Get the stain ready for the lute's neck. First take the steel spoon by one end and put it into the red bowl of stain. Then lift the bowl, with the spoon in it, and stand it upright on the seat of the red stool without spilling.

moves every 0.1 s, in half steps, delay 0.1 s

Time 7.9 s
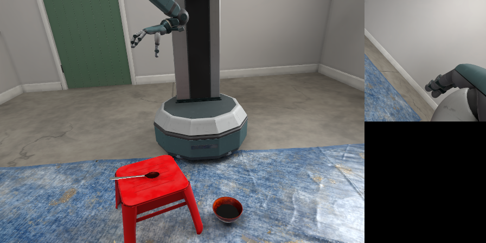C526 R458540527458588478418453467096t515488623i521606624m504606625e445444526

hold
Rm500498500
Ri498500500m500481499
Ri496500500m500456485
Ri495500500m501445462
Rm502459456
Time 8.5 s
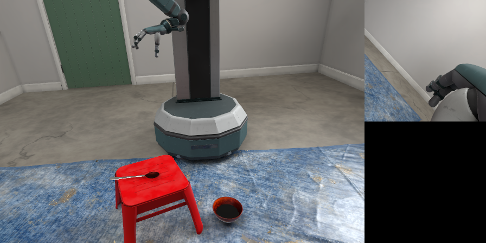C526 R458540527458588478418453467081t515488623i518606624m504562610e445444526

Ri498500500
Rm501496487
Rm501499493
Rt500501500i499499500m500500495
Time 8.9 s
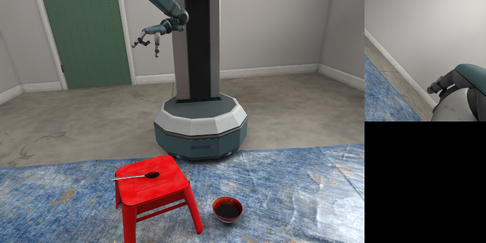C526 R458540527458588478418453467072t515488623i516605624m506544578e445444526

R497498490503496498500t500511501i499489501
R492496473508488497500t500514501
R485492451514480495500t500514499i500486496
R477486432520472490500t500511493i500487489
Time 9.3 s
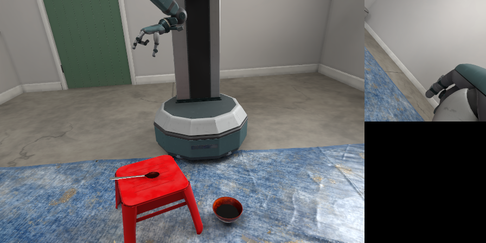C526 R456539522462590479420457458052t515501624i515592624m506544574e446437521

R472478415526468488500t500513485i501486483
R472472405529466488500t500511485i501489487
R473470402529466488500t501511489i502490493
R473470402527468489500t500506496i500499499
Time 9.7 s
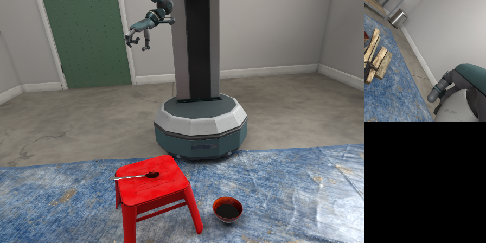C526 R450535503474596491431474432028t516516609i516575608m506544574e454409509

R474470401528468491500t501509497i501493498m500500498
R474468401530468490500t501504499i501496500m501500500
R474468401530470490500
R474468401528470491500i500499501m500500501
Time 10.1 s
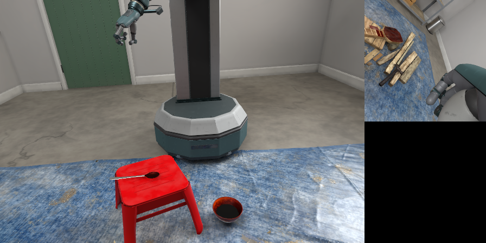C526 R444528482481598506449495414019t517523606i517570607m507544574e466389505

R475470403527472492500t500501500
R477470402525472490500t500500499i500498499
R477470402527472489500t500507498i501491497m500500498
R475470403528472491500t500501500i500501500m500499500
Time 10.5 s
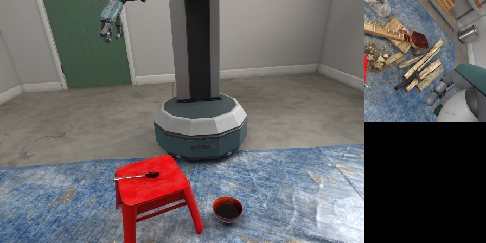C526 R438521461484596522469517406016t517525606i517567607m506544574e473383503

R475472403525472490500i500503501m500500501
R477472402525472490500m500500501
R475474403525472490500
R475476403524474492500
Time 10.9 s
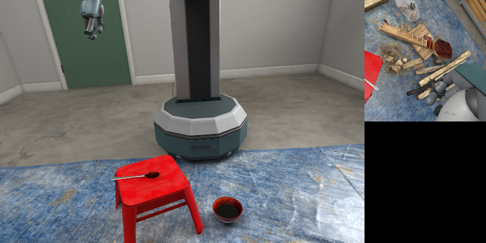C526 R433515441484591538491537407017t517525606i517570608m506543574e475391496

R475478408521476491500
R478482416518478491500
R483488435515482493500
R488492459509488495500
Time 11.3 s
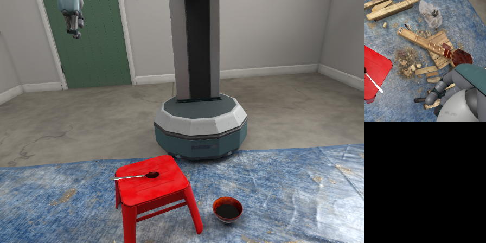C526 R428511424483586548509550414017t517525606i517570608m506543574e474413490

R493494478
R497496490500498500500
hold
hold
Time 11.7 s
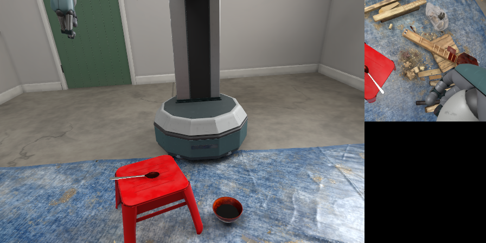C526 R427511421482585550512552415017t517525606i517570608m506543574e475420489

hold
R498502501
R500510500e500508500
R500520500e500520500
R500530500e500530500
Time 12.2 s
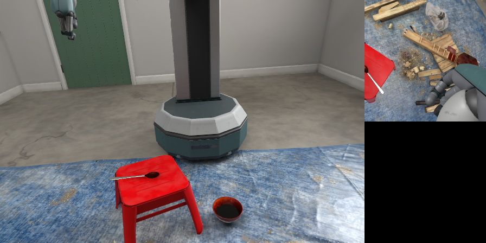C526 R427513421482585549511552415017t517525606i517570608m506543574e475422489

R500540500e500538500
R500542500e500540500
R500536500e498536501
R500534500e501534502
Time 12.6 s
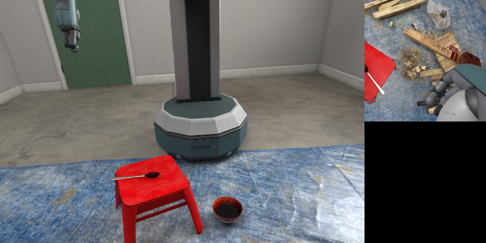C526 R427521421482585549511552415017t517525606i517570608m506543574e475431489

R500534500e500534500
R500534500e500534500
R500530500e498532501
R500534500e500534500
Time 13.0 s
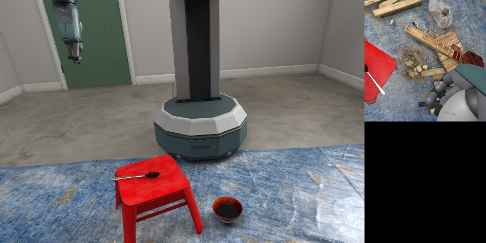C526 R427529421482585549511552415017t517525606i517570608m506543574e475438489

R500534500e500534503
R500538500e500536500
R500534500e500534500
R500528500e500528503
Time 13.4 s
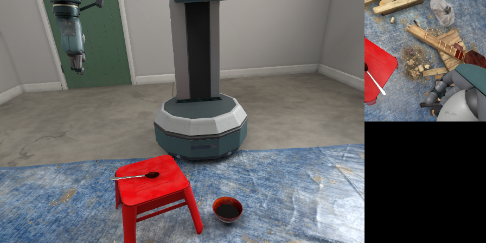C526 R427537421482585549511552415017t517525606i517570608m506543574e475446489

R500526500e500526503
R500530500e500530500
R500532500e500532500
R500530500e500530503
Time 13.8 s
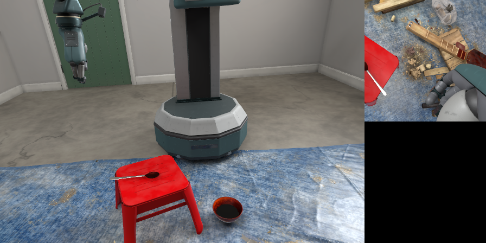C526 R427543421482585549511552415017t517525606i517570608m506543574e475453489

R500532500e500532503
R500536500e500536500
R500536500e500536500
R500530500e503532500
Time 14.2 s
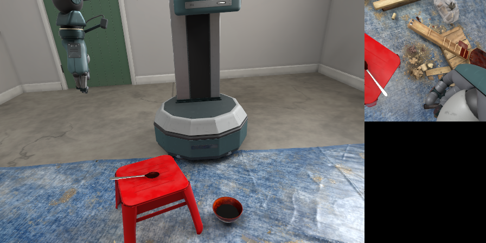C526 R427551421482585549511552415017t517525606i517570608m506543574e475460489

R500534500e500534500
R500536500e500536500
R500532500e500532503
R500532500e500532500
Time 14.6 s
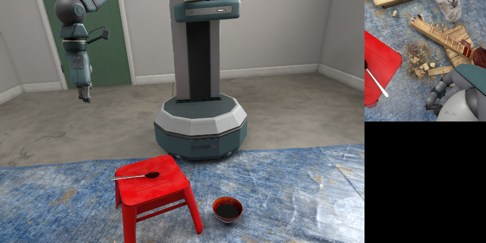C526 R427557421482585549511552415017t517525606i517570608m506543574e475466489

R500532500e501532502
R500534500e503534500
R500528500e500530503
R500520500e501522502
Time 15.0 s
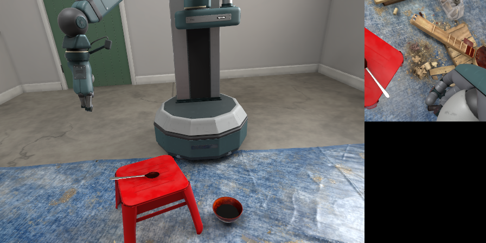C526 R427565421482585549511552415017t517525606i517570608m506543574e475475489

R500510500
hold
hold
hold
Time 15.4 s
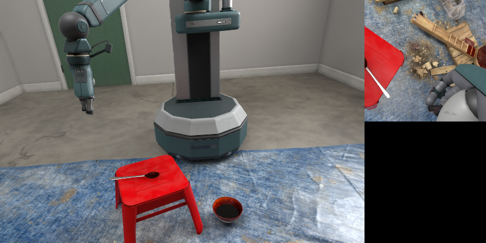C526 R427566421482585549511552415017t517525606i517570608m506543574e475476489

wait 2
R500504500
R500512500e501510502
R500522500e501520502
R501532502e500530500
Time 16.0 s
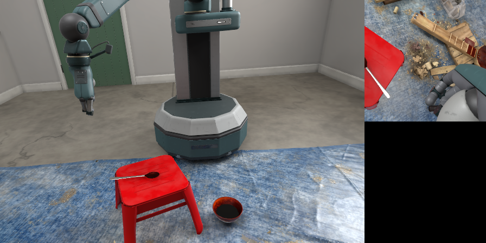C526 R427568421482585549511552415017t517525606i517570608m506543574e475479489

R500540500e500540500
R500548500e500548500
R500550500e500548500
R500544500e500544500
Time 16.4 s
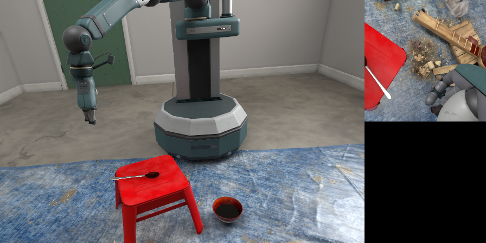C526 R427578421482585549511552415017t517525606i517570608m506543574e475488489

R500540500e500540500
R500538500e501538502
R500538500e500538500
R500538500e501538502
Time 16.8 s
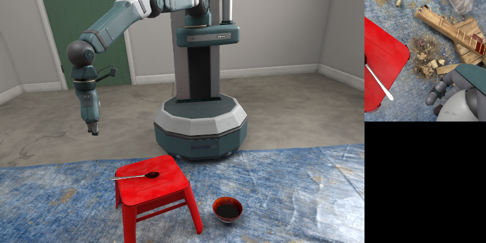C526 R427586421482585549511552415017t517525606i517570608m506543574e475497489

R500540500e498540501
R500538500e500538500
R500534500e500534503
R500536500e500536500
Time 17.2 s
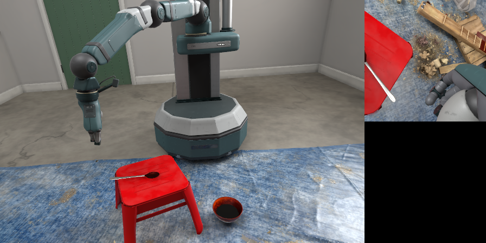C526 R427594421482585549511552415017t517525606i517570608m506543574e475503489

R500538500e500538500
R500538500e503538500
R500538500e500538500
R500536500e500536500
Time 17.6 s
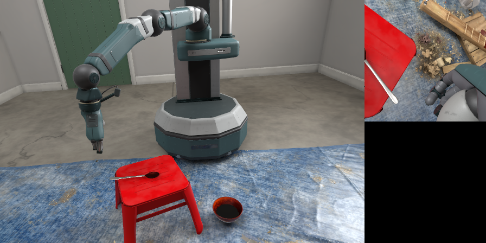C526 R427603421482585549511552415017t517525606i517570608m506543574e475514489

R500534500e501534502
R500534500e500534500
R500534500e500534500
R500534500e501534502
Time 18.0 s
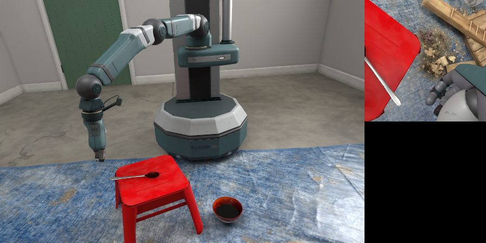C526 R427610421482585549511552415017t517525606i517570608m506543574e475519489

R500536500e503536500
R500538500e500538500
R500536500e501536502
R500528500e500528503
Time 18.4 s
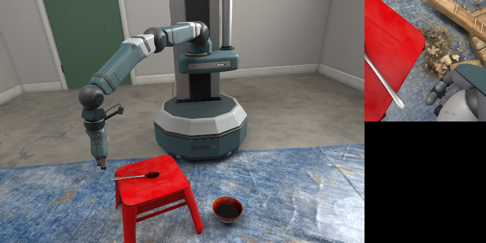C526 R427619421482585549511552415017t517525606i517570608m506543574e475529489

R500516500e501518502
R500506500
R500502500
hold
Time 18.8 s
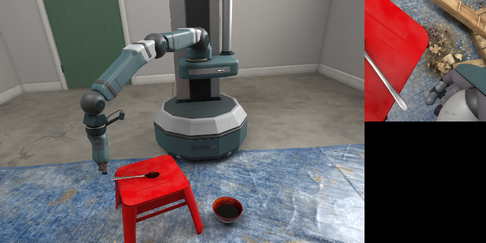C526 R427622421482585549511552415017t517525606i517570608m506543574e475532489

hold
hold
R502520499
R505540496498496501500
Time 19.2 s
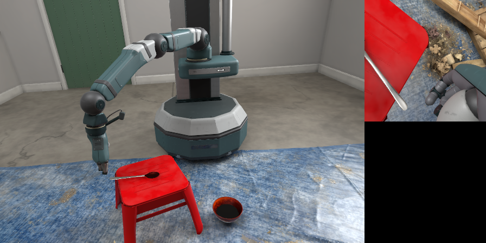C526 R427622421482585549511552415017t517525606i517570608m506543574e475533489

R506558495498494501500
R505562494498494501500
R506556498498496501500
R504540502
